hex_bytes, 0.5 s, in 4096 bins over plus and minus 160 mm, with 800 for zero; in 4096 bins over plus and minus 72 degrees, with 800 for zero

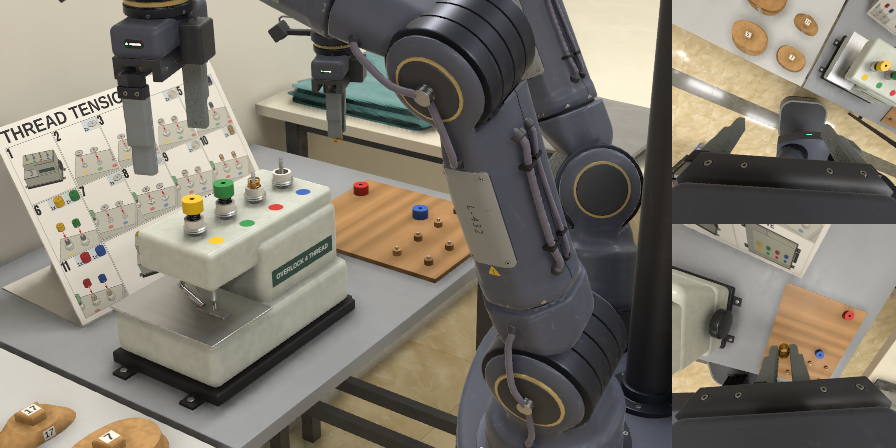R -18 606 1601, -1 100 1, 22 -1 97, 16. L -166 378 982, 0 100 0, 28 0 96, 110. Base. Camera 808, -1 43 90, 100 3 0

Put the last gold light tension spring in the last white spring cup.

8A42B85567F98009C5EBE800800800800800800000800800800
